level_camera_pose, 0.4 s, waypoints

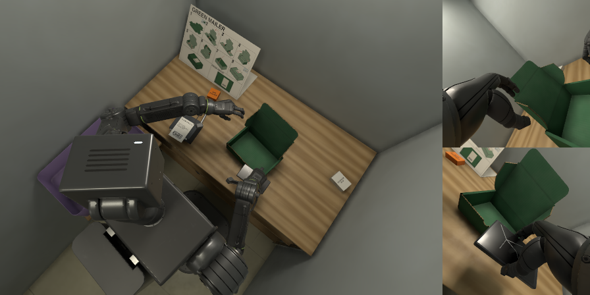R 142 1057 211, 0 100 0, 60 0 80, 60, tips 13 5 105, 19 78 107, 5 77 105, -8 36 47, -18 35 42. L 64 957 452, 54 84 1, -84 54 -2, 50, tips 12 -8 105, 20 -70 105, 5 -71 106, -8 -33 56, -18 -33 50. Base. Camera 1223, 1 95 32, 100 -1 0
R536764303500600500560500580060t500500500i500500500m500500500r500500500l500500500 L516739363554584501416554498050t500500500i500500500m500500500r500500500l500500500 B500500500

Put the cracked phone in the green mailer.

R540775340500600500558500581045t502532494i499489501m500479497 Lr500499500
